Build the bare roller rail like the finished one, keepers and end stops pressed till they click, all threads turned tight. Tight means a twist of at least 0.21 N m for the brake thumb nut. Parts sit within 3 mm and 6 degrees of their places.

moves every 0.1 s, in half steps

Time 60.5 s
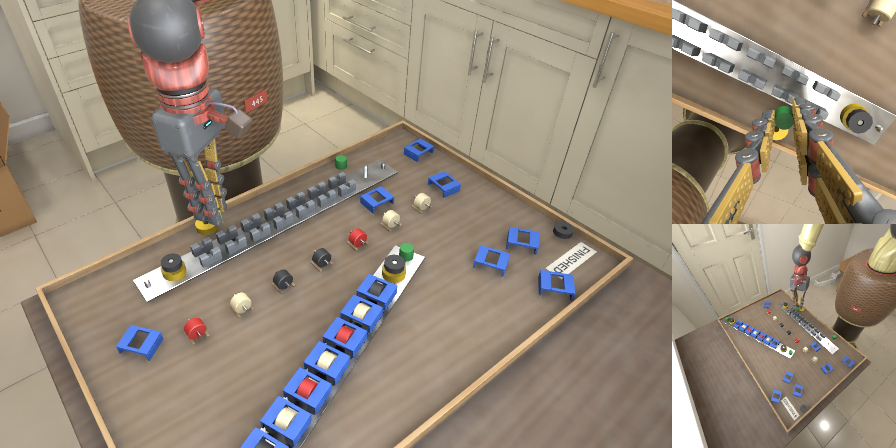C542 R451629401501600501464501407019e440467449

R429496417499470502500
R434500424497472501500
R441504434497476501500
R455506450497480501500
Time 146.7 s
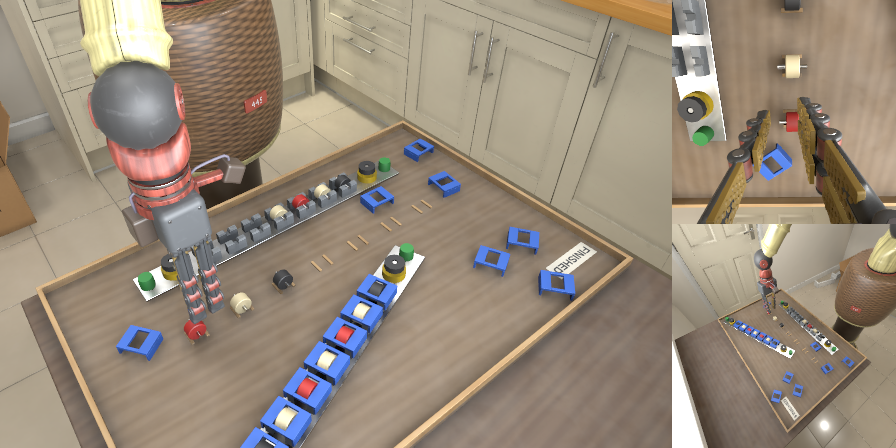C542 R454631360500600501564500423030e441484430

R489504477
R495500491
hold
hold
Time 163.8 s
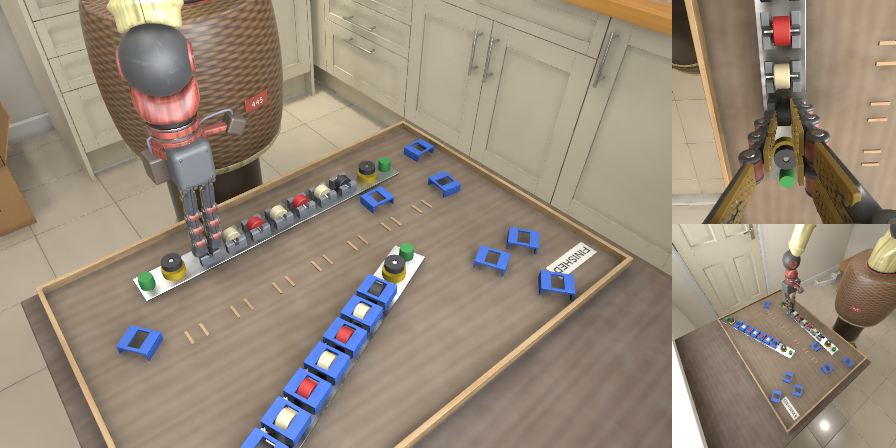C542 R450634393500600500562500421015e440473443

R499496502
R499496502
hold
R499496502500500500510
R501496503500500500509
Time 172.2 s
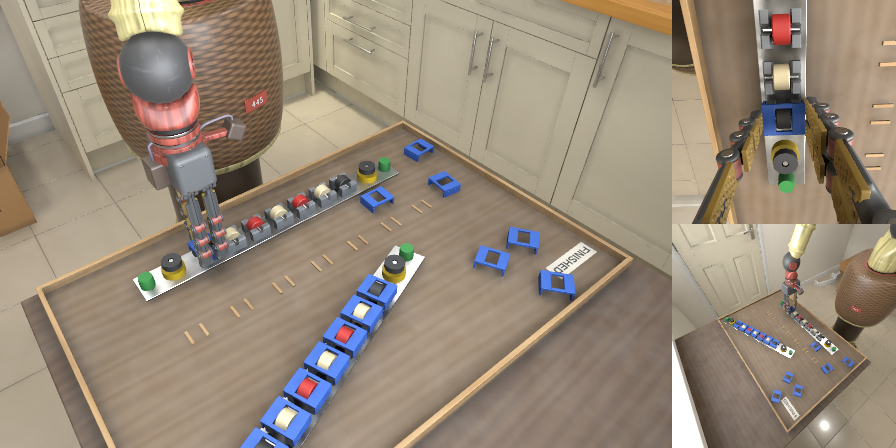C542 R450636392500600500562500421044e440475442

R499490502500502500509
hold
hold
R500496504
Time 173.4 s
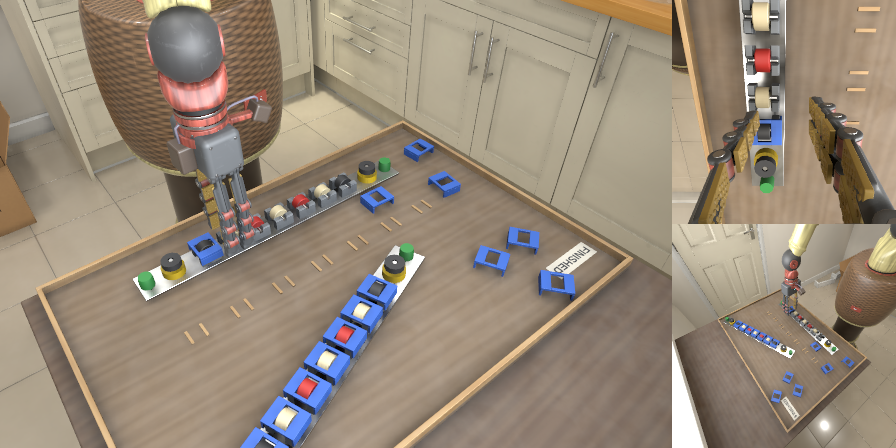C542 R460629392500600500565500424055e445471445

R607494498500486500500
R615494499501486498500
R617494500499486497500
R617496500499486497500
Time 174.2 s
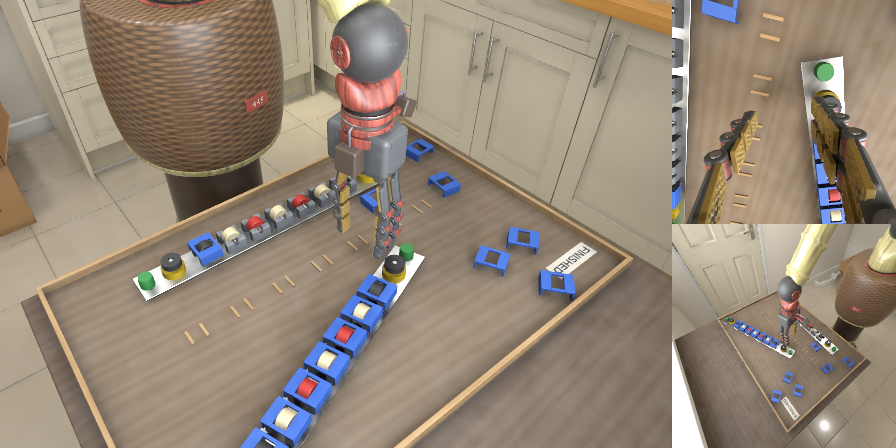C542 R514629390499600500581501441059e472480447

R618496498499486497500
R618496498499486497500
R618496498499486497500
R612500498499486497500
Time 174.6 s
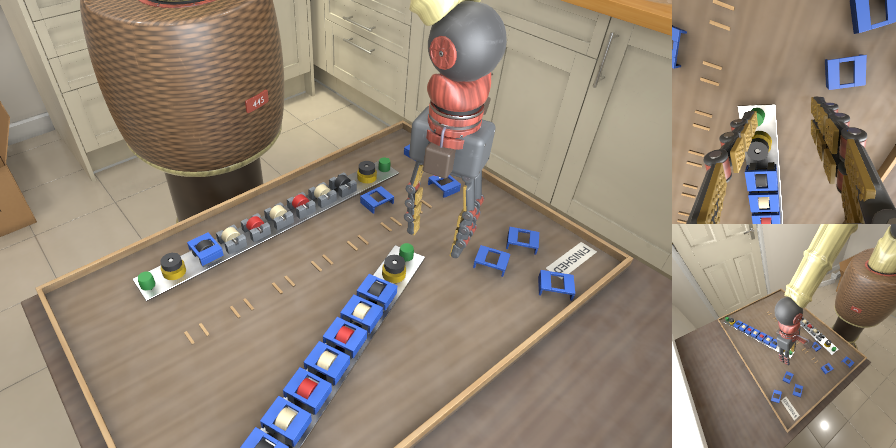C542 R540629390500600500587500450059e486488448

R598506498500486500500
R580510498500488500500
R561512498499492497500
R540510499499494497500
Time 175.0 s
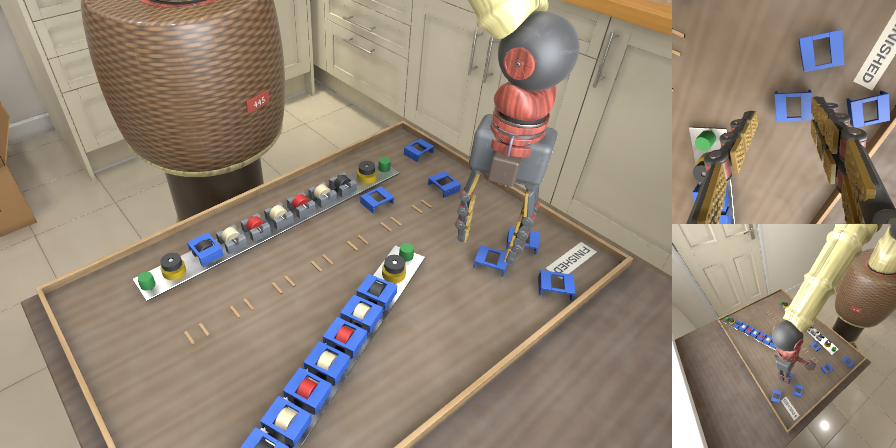C542 R557632389499600500590501457059e496498448

R521504499499496497500
R509500500
R502498501
hold
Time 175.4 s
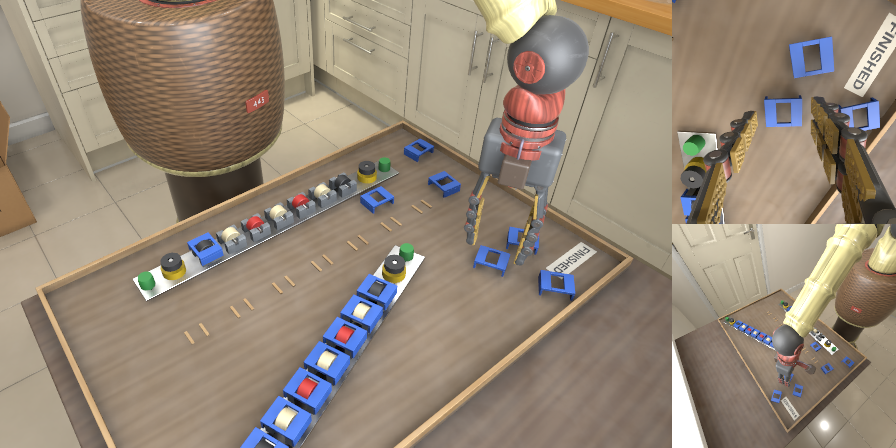C542 R559632389500600500591500459059e497500448

hold
R497498501
hold
hold
R496496500
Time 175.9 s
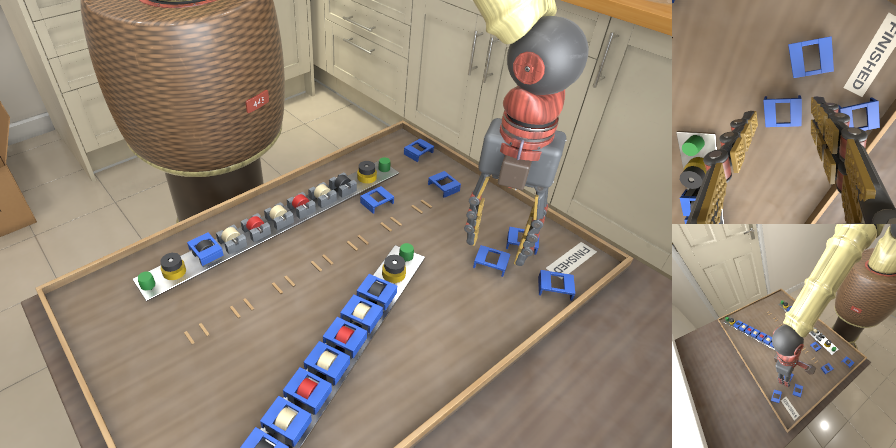C542 R559633389500600500591500459059e497500448

R494496499
hold
hold
hold
R499506502
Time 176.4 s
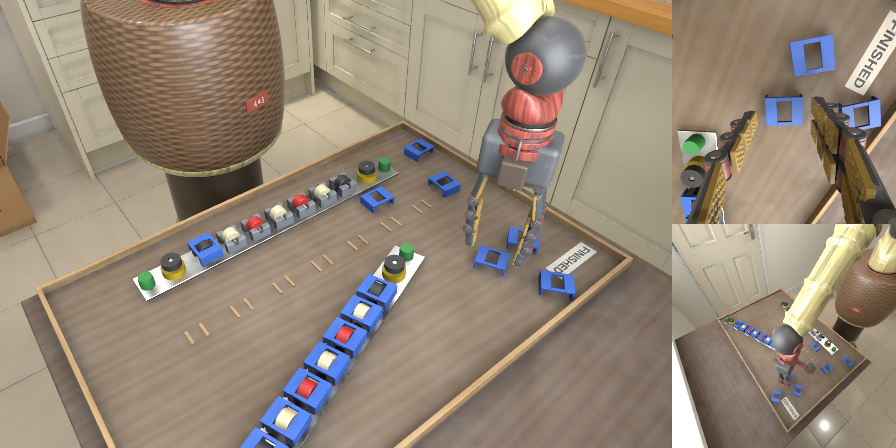C542 R558633389500600500591500459059e497500448

R499518502
R496524503
R497522501500500500460
R497514501500500500460
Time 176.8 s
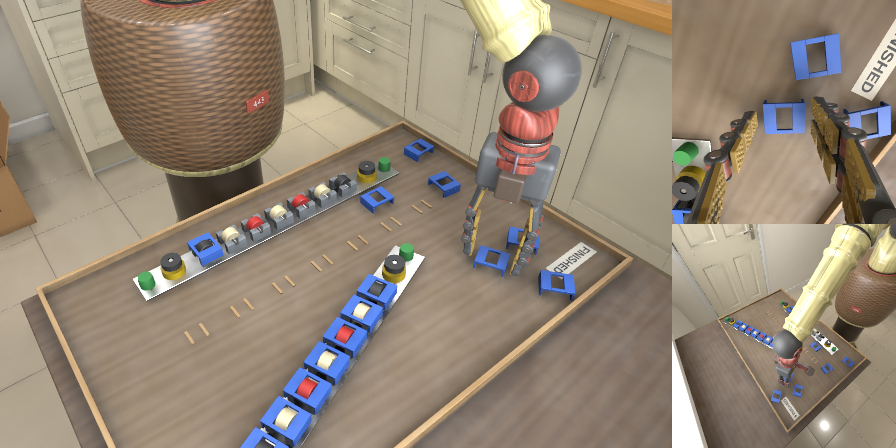C542 R558638389500600500591500459059e498504447

R497506501501500498460
R497500501
hold
R497496501498500499460
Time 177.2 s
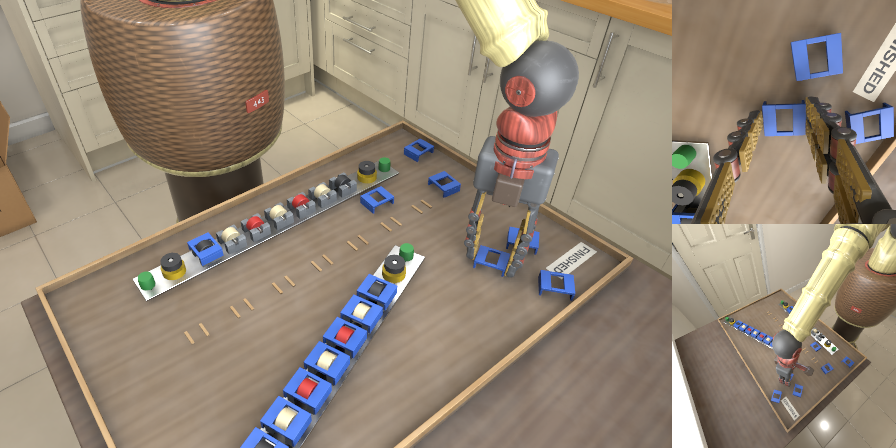C542 R558639389500600500591500459045e498505447

R499496502498500499460
R499496502500500500490
R499496502500500500490
R498496499500500500490
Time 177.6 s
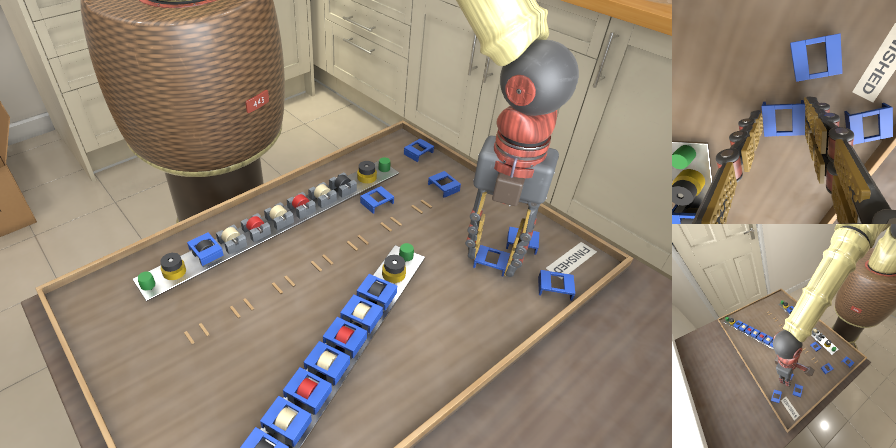C542 R559639389500600500591500459044e498504447

hold
hold
R497482501
R495466502
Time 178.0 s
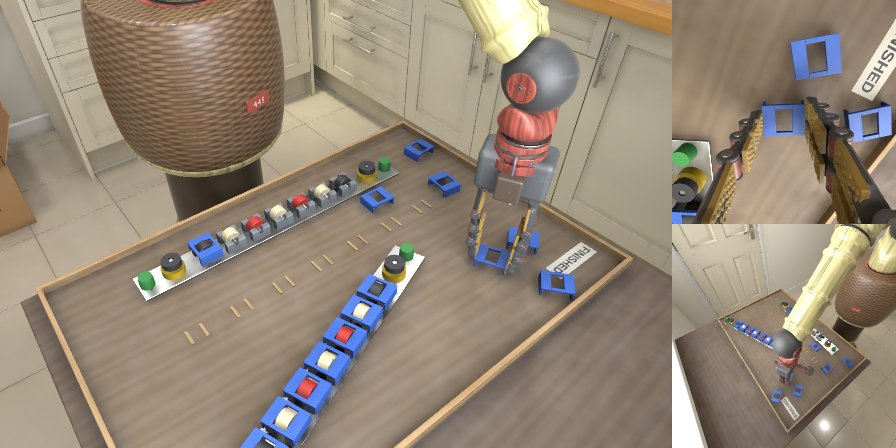C542 R558637389501600500591500459044e498504447

R480454504500502500500
R462456506500506500500
R437466508500510500500
R412478509502512501500
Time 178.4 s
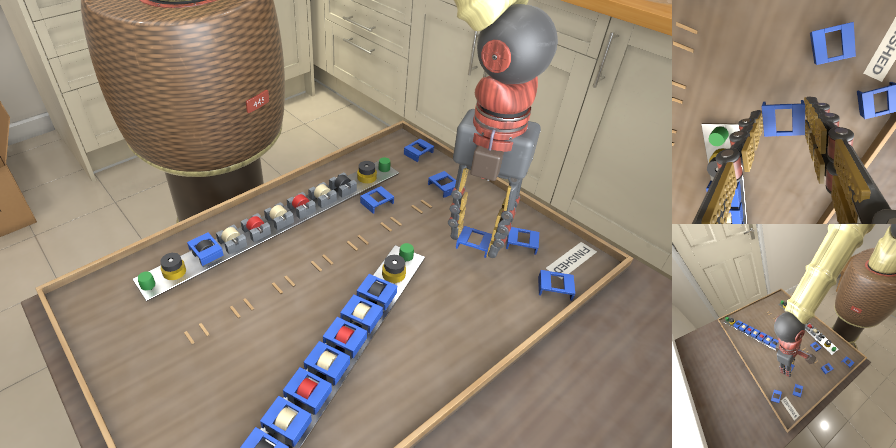C542 R548630390501600500589499454044e492494449

R390486512502514501500
R379490513501516503500
R375494516501516503500
R376496514501516503500
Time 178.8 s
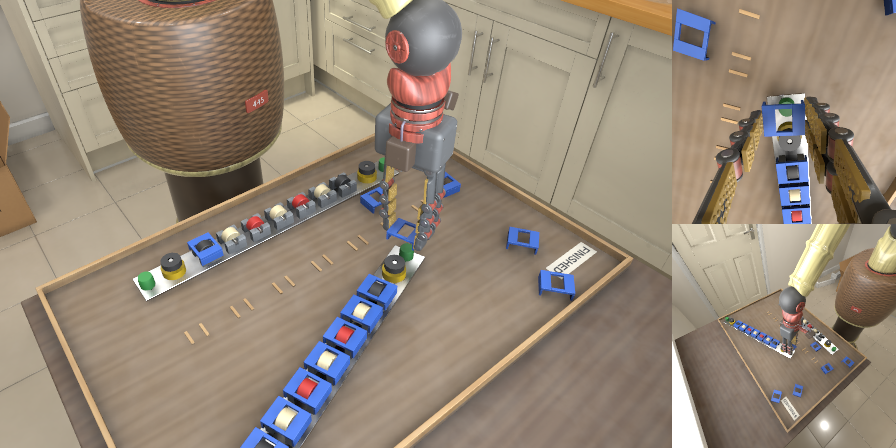C542 R523628393501600500583499444044e480482449

R376496514501516503500
R375496516499518502500
R375498516499518502500
R375498516502516501500
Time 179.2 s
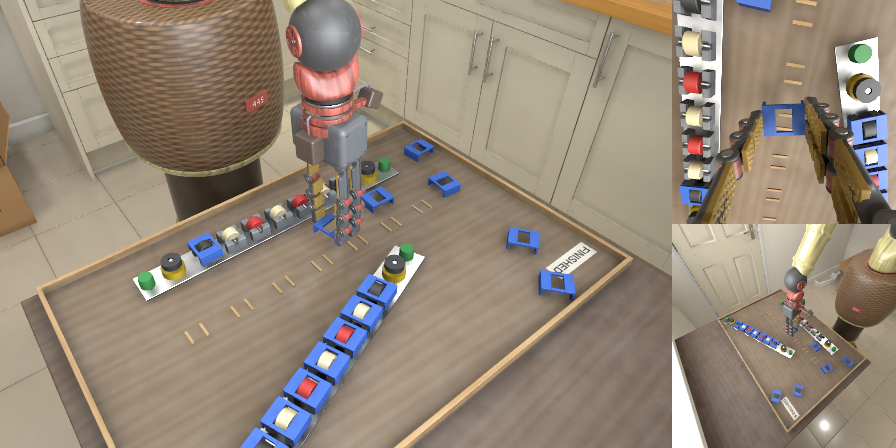C542 R496628395501600500575499433044e466475449

R376498514502516501500
R378498515501516503500
R388500513499514502500
R403502514499514502500
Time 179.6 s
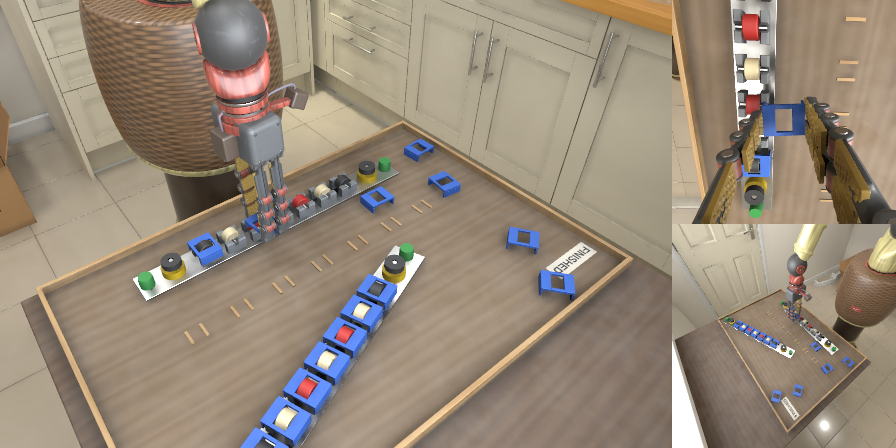C542 R470629398502600500567499425044e452470449

R424502510501512503500
R446502507501508503500
R467502504499504502500
R480500504499502502500
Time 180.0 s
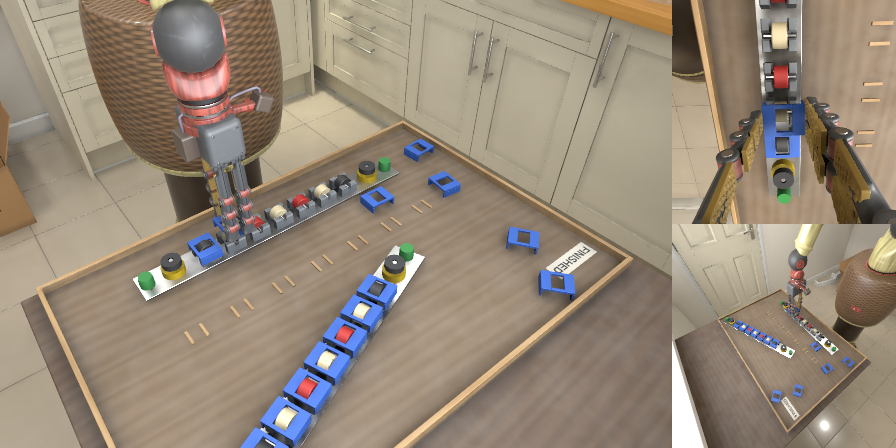C542 R459630399501600500562500422044e445469448

hold
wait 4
R501496503
hold
hold
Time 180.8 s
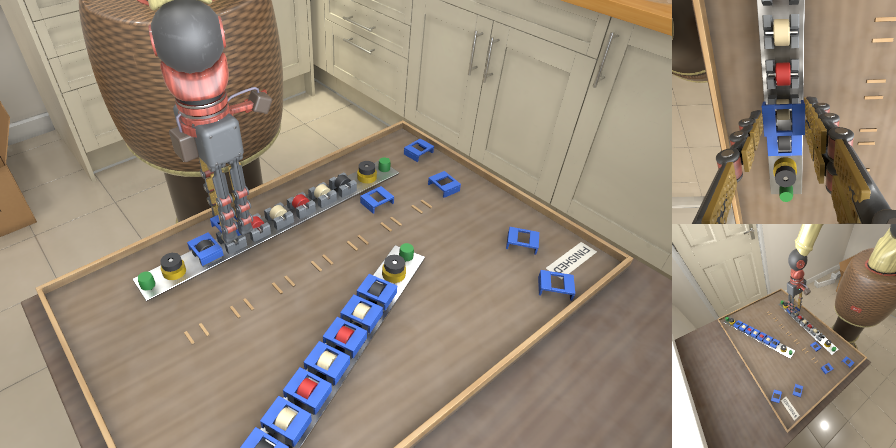C542 R459630399500600500562500422044e445469448

R500496504
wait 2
R501502503500502500500
R501508503
R498516504
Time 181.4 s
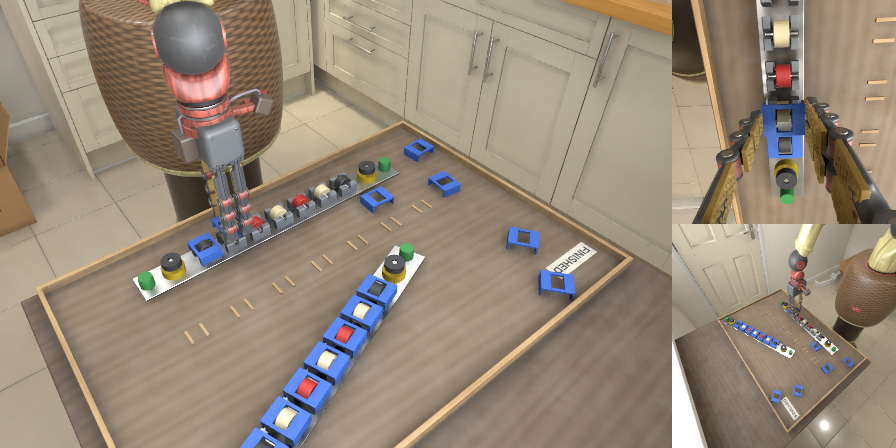C542 R459631399500600500562500421044e445470448

R498522504
R498520504
R501512503
R501508503
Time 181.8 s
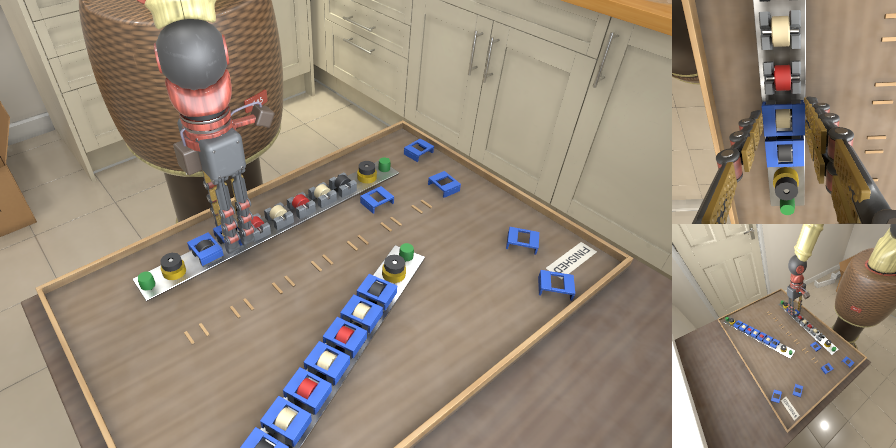C542 R459636399500600500562500421044e446473445

R498510504
R498514504
R498520504
R500524504
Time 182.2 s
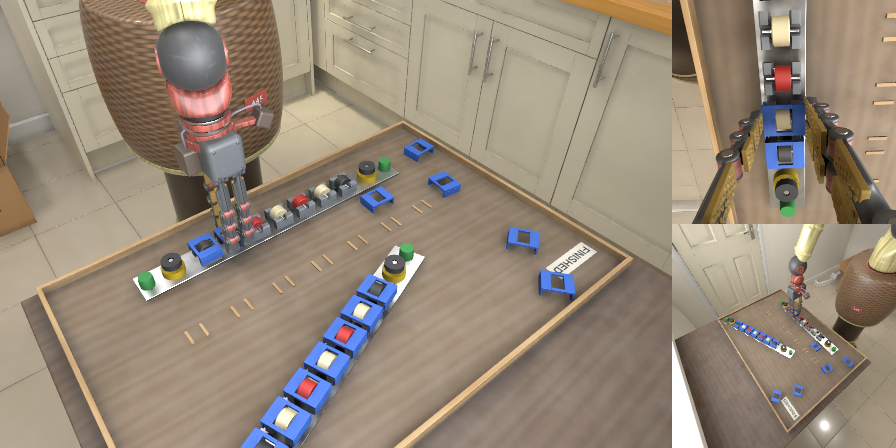C542 R459636399501600500562500421044e446474445

R501526503
hold
hold
R500516504
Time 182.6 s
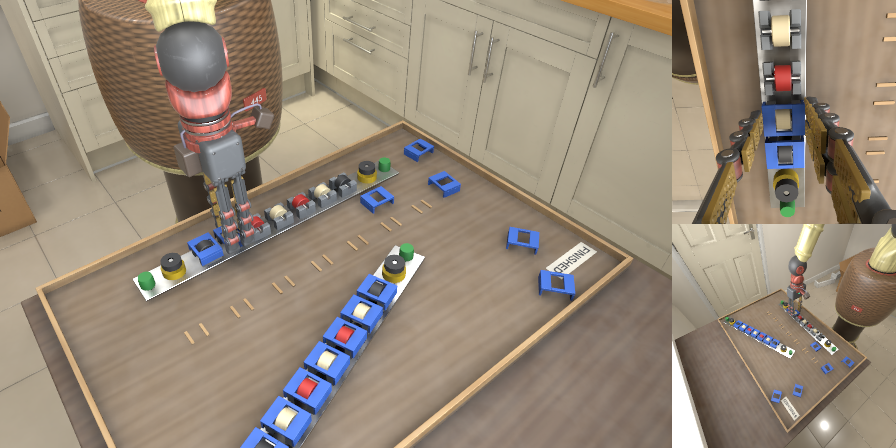C542 R459636399500600500562500421044e446474444

R500506504
R500498504
R500492504
hold
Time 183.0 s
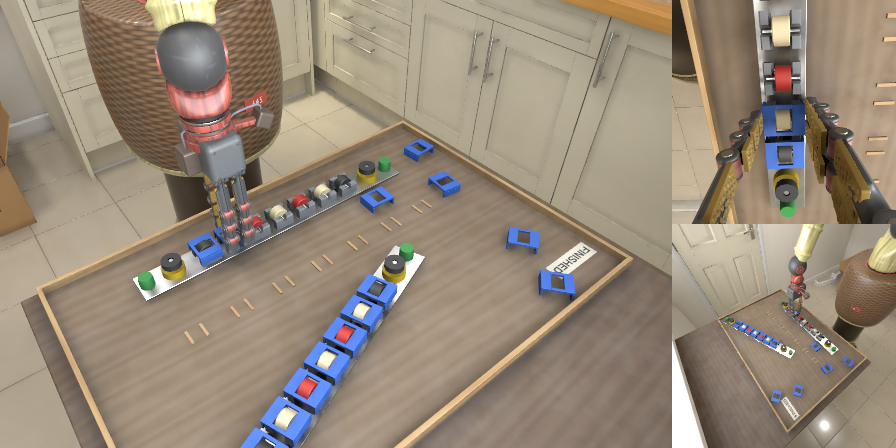C542 R459636399500600500562500421044e446474445

R501490503
hold
hold
R500490504500500500510
R498490504500500500509
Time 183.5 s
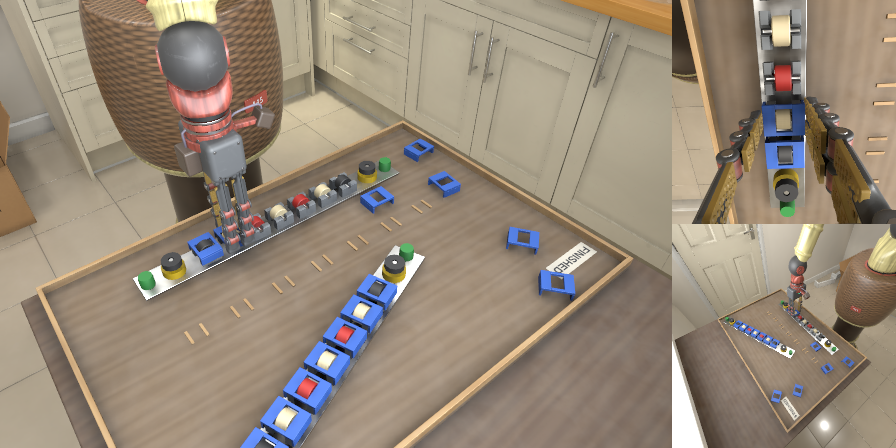C542 R459636399500600500562500421044e446473445

hold
R499492502
hold
hold
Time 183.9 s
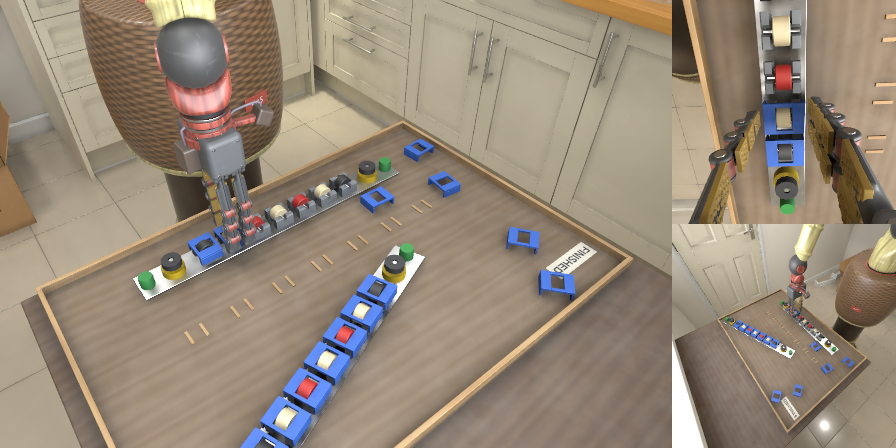C542 R459635399500600500562500421053e446473446

R501490503
R501474503
R510466502498500499506
R525474503500496500500
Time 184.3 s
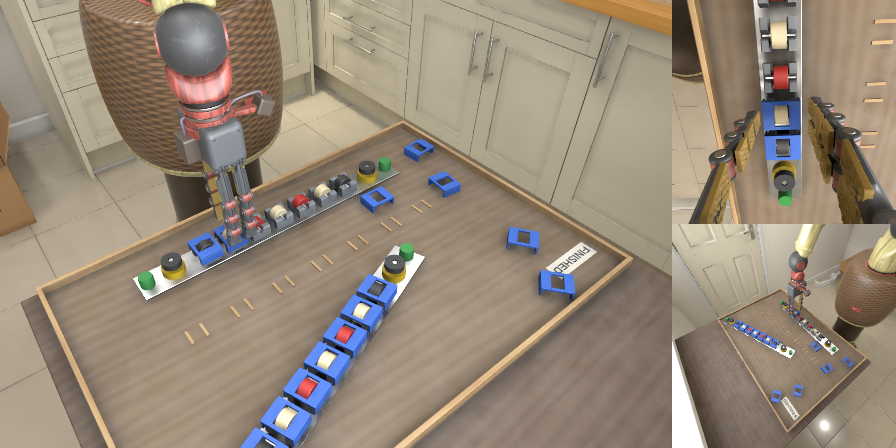C542 R461631400500600500562500421053e445470448

R547486503500492500500
R573490499500488500500
R597494502500484500500
R614494503500482500500
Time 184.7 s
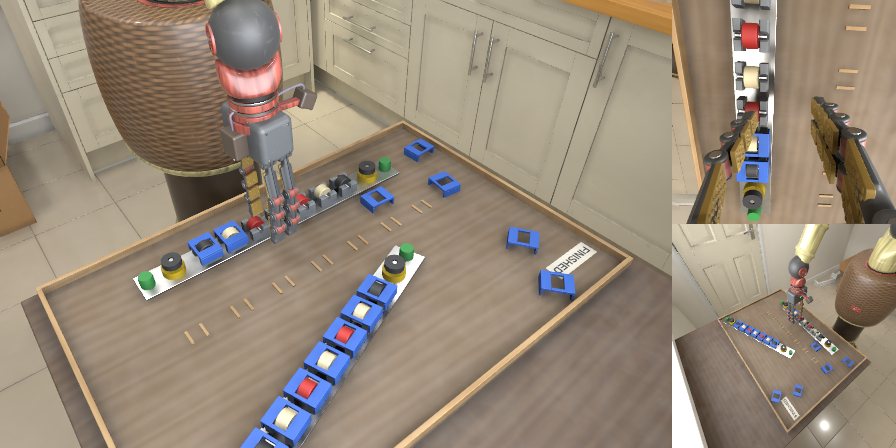C542 R478629399500600500570500428059e454471449

R620494504500482500500
R623494503499480497500
R623496503499480497500
R623496501501482498500
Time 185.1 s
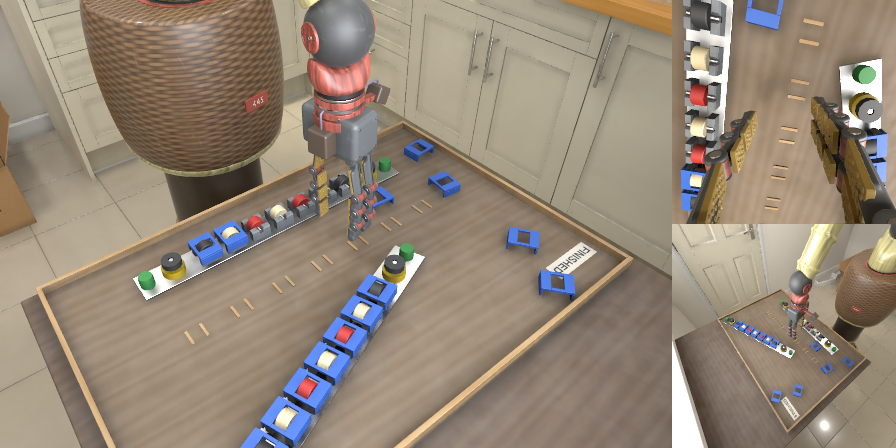C542 R505629399499600500579501439059e468475451

R623496501501482498500
R623498501499480497500
R623496501499480497500
R623496501499482497500
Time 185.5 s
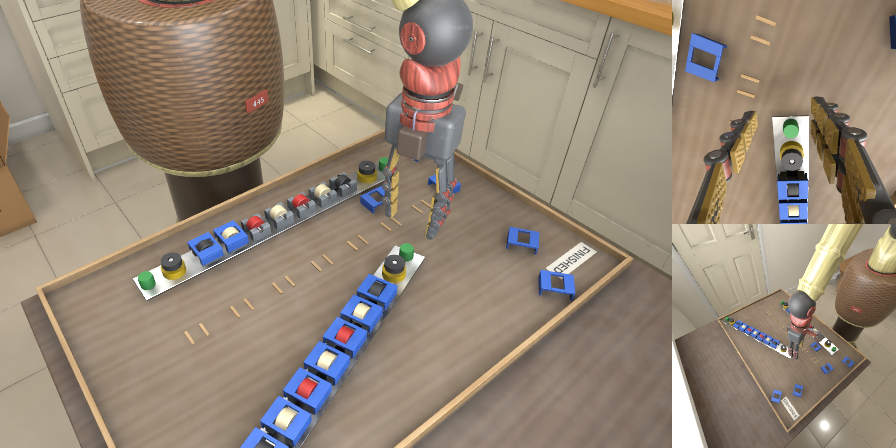C542 R533629399499600500587501451059e483482453

R623496501499482497500
R623496503501480498500
R617500500501482498500
R605506499499484497500
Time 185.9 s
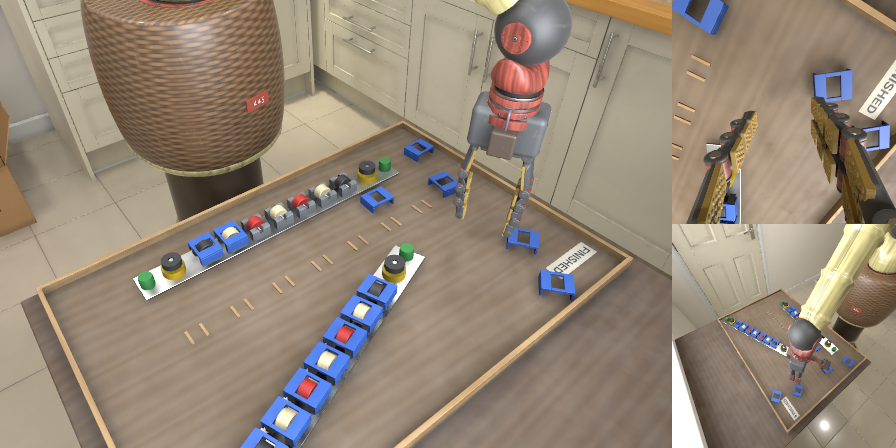C542 R559629400499600500593501463059e496492454

R584512500499486497500
R562510501499488497500
R540510499500492496500
R522506500500496496500
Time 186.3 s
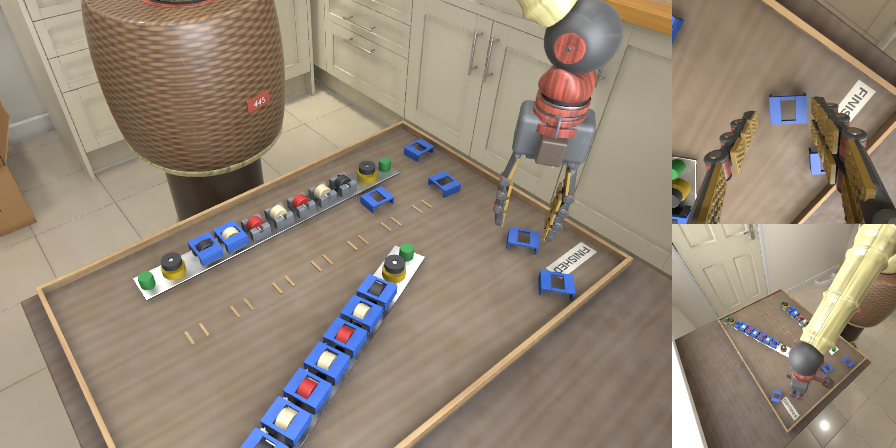C542 R572632400500600500596500470059e504502454

R511502501499498497500
hold
hold
hold
hold
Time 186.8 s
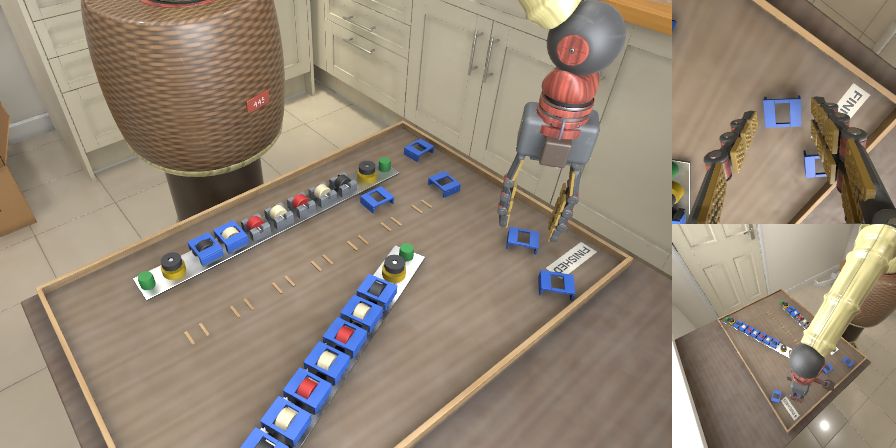C542 R573633400500600500596500471059e505503454

R496496498
R495496497
R495496497
hold
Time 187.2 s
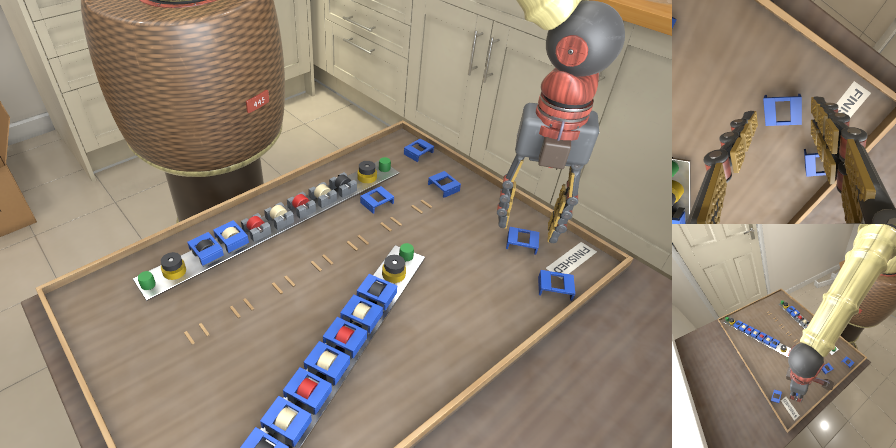C542 R573633399500600500596500471059e504503454

hold
R496508500500498500500
R495518502
R495524502
R497520501500500500460
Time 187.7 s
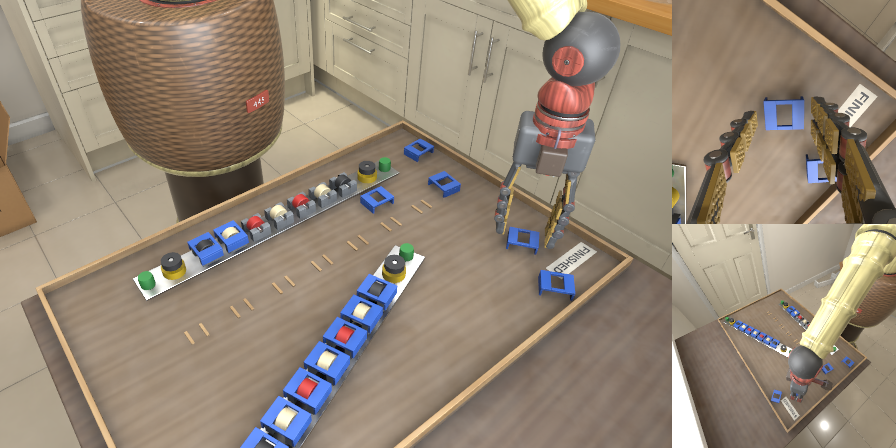C542 R573636399500600500596500472059e505506453

R497514501500500500460
R497506501500500500460
hold
R497498501
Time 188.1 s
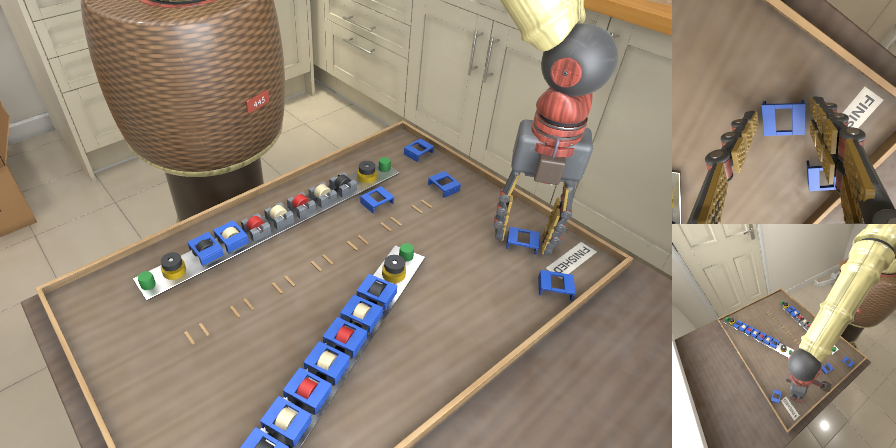C542 R573639399500600500596500472054e506507453

R497498501501500498460
R496496500500500500460
R496496500500500500490
R498496499500500500490
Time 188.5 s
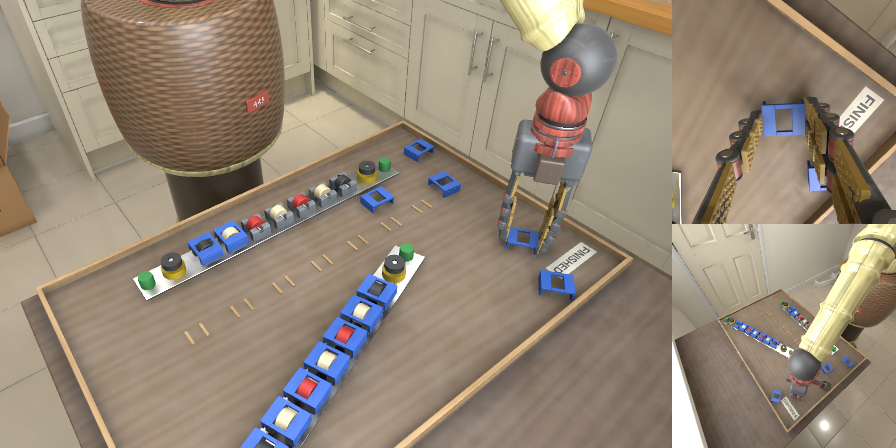C542 R573639399500600500596500472044e505507453

R497496501500500500490
R497496501
hold
hold
R497486501
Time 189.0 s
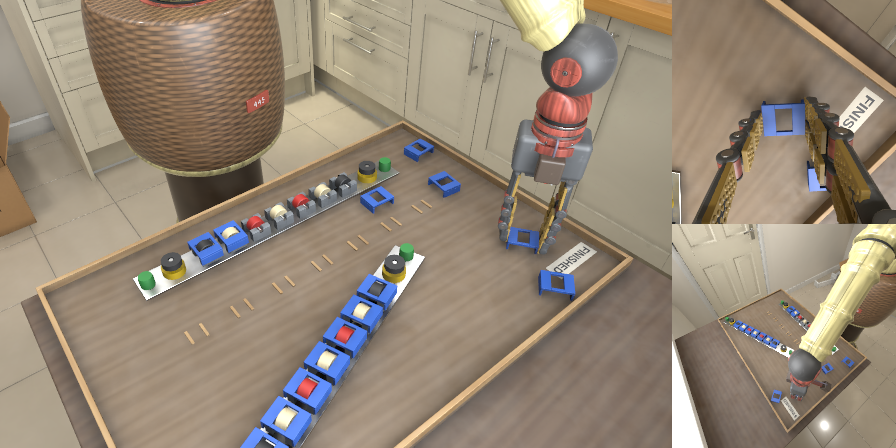C542 R573639399500600500596500472044e506508453

R494472499
R479458501500504500500
R458454504500508500500
R431460505500512500500
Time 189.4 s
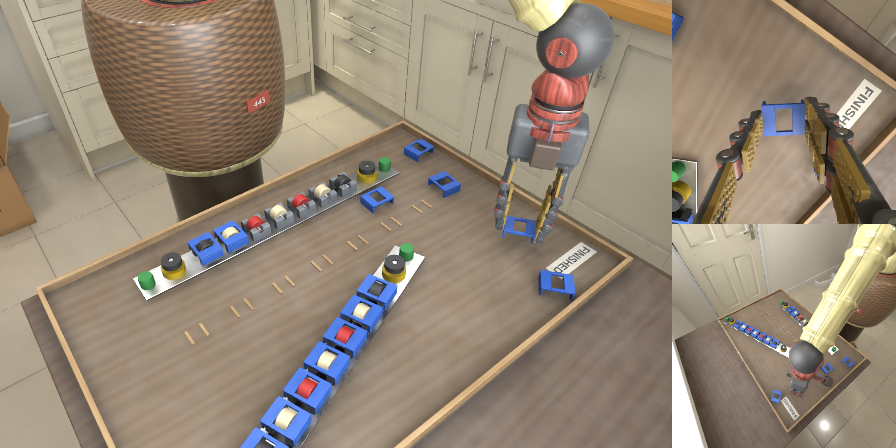C542 R569632400500600499595500469044e502500454

R407474505502516501500
R385484505502520501500
R373490506502520501500
R368494508502520501500
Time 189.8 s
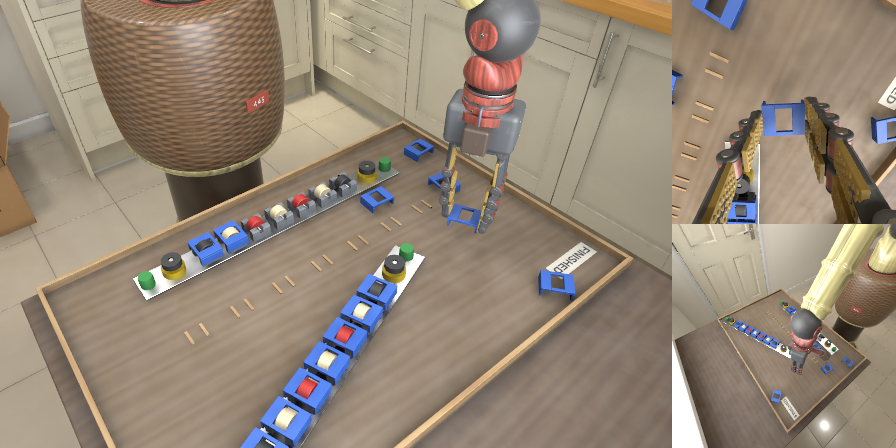C542 R546629401501600500590499457044e490486454

R367494510501522503500
R367496510499522502500
R367496510499520502500
R367498510501520503500
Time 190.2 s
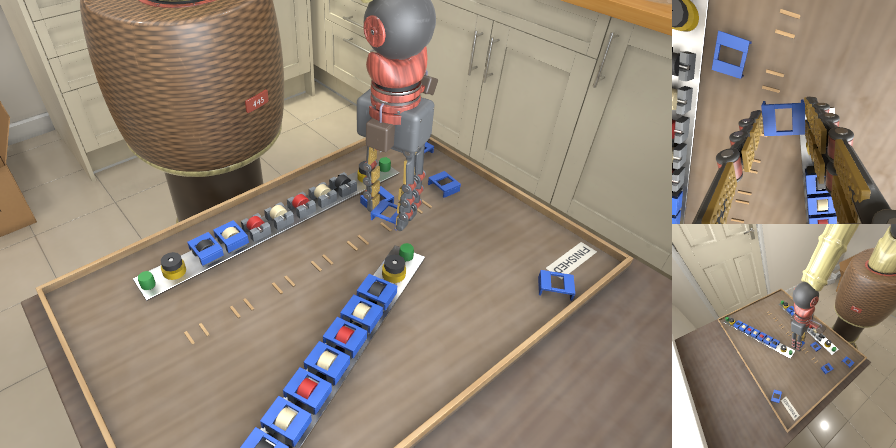C542 R517628403501600500582499443044e475476454

R370498509501522503500
R370498509501522503500
R370496509501520503500
R380498510501520503500
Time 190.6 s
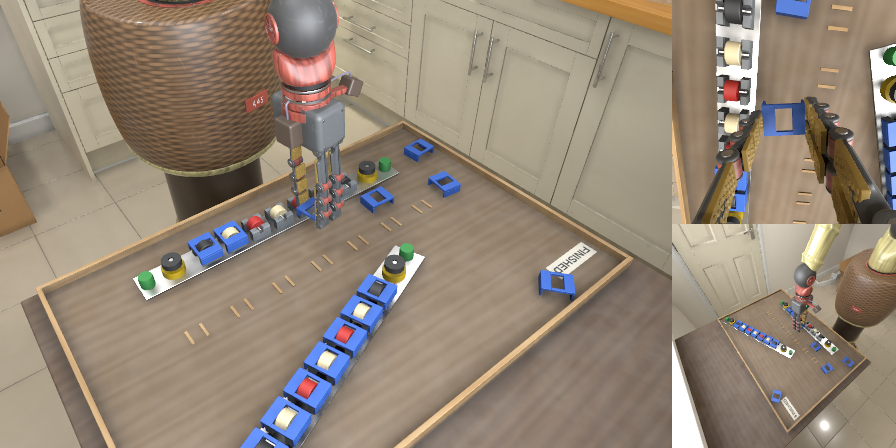C542 R488628405501600500572500430044e461470453

R396502508499518502500
R420504506499514502500
R443504504499510502500
R465502503501508503500
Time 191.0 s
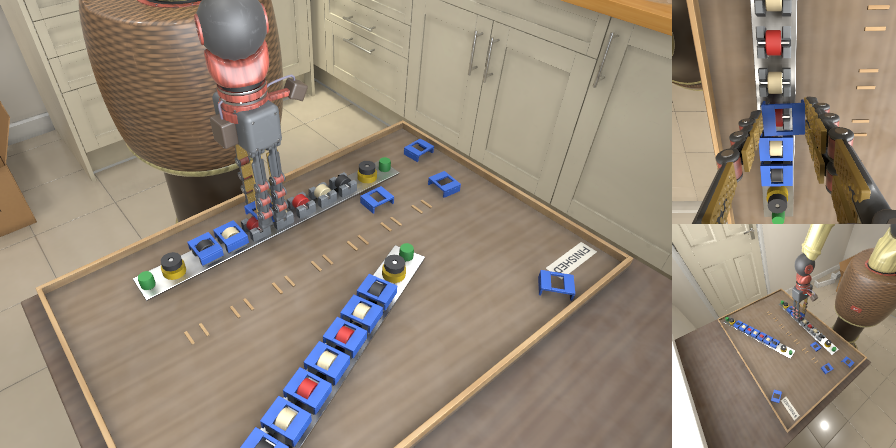C542 R470629406501600500563500423044e451468452

R479500503
R490498502
hold
hold
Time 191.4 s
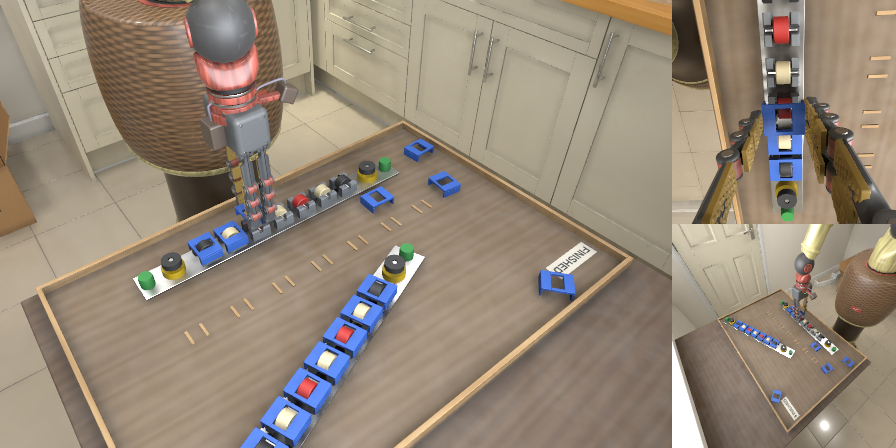C542 R467630406500600501562501421044e450468451

hold
hold
R500496504
R502496505
hold
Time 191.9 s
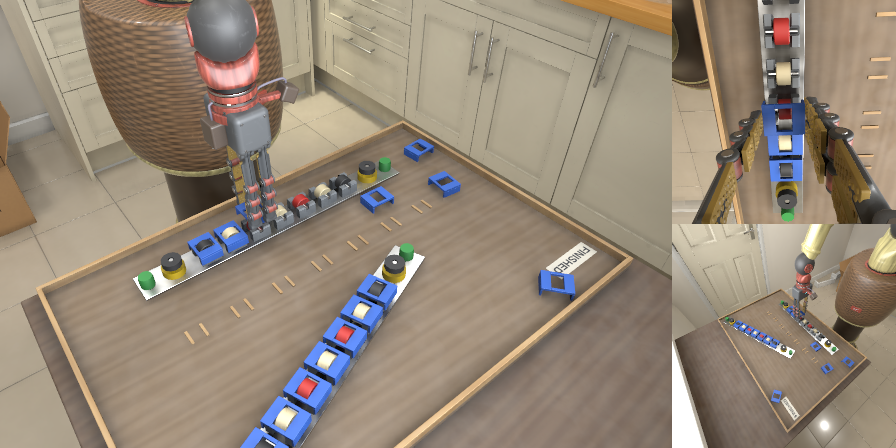C542 R468630406500600501562500421044e450468452

hold
hold
R501502503498502499500
R501508503
R500516504
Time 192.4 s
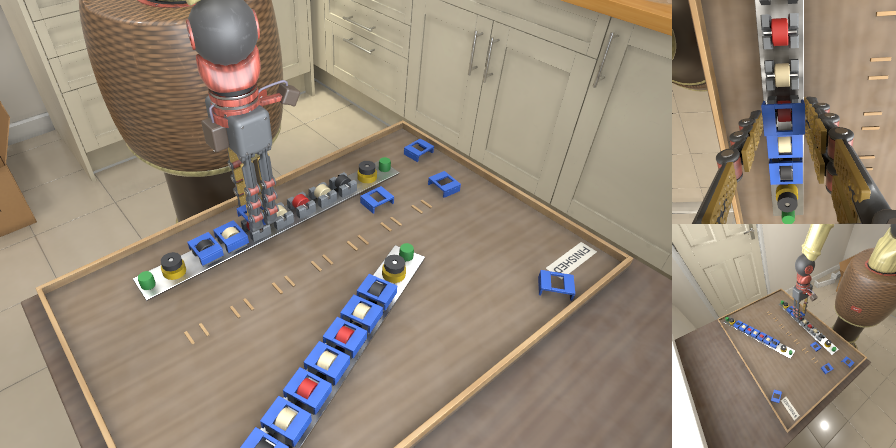C542 R468631406500600500561500421044e450469451

R498522504
R499520502
R499512502
R500514504
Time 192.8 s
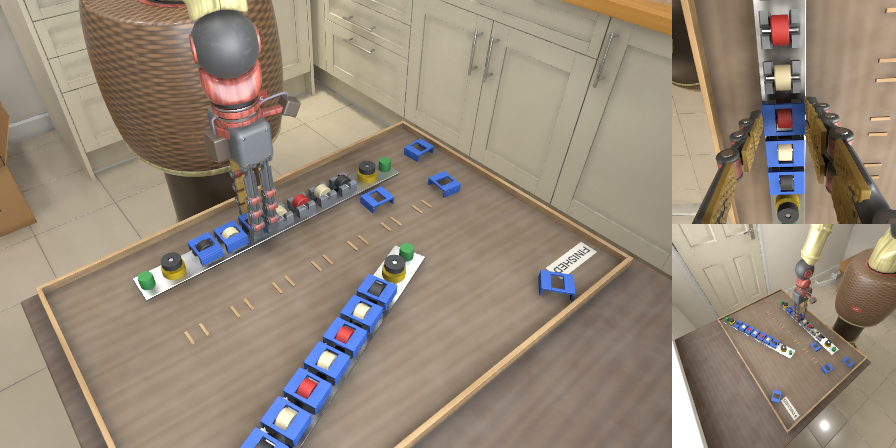C542 R468636406500600500561500421044e451472449

R501510503
R501512503
R501516503
R501522503
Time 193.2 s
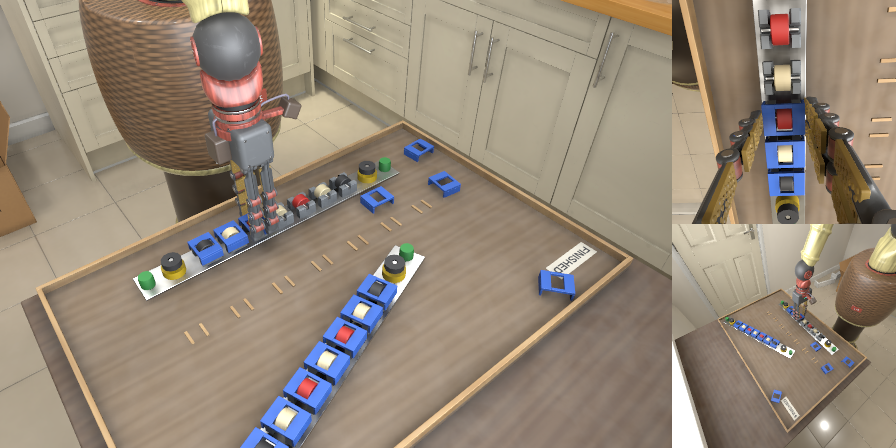C542 R468636406500600500561500421044e452473448

R501526503
hold
hold
R501516503
